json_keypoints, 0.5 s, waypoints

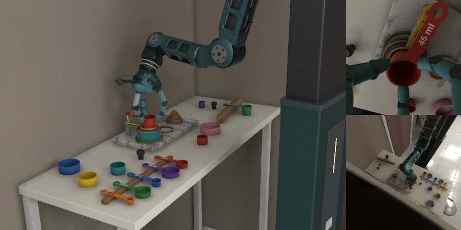R 432 86 105, 0 0 -100, 3 -100 0, 45, tips 0 -30 152, 27 15 152, -27 16 152. Base. Camera -588 1151 590, 62 -72 -31, -77 -64 -3
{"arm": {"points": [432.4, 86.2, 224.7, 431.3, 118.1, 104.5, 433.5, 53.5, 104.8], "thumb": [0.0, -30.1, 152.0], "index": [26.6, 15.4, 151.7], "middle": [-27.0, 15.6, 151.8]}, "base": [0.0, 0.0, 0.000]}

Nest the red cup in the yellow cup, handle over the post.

{"arm": {"points": [432.3, 86.1, 204.2, 431.7, 110.7, 84.1, 433.4, 60.8, 84.2], "thumb": [0.0, -22.5, 149.9], "index": [16.6, 11.4, 148.7], "middle": [-17.3, 10.1, 148.4]}}
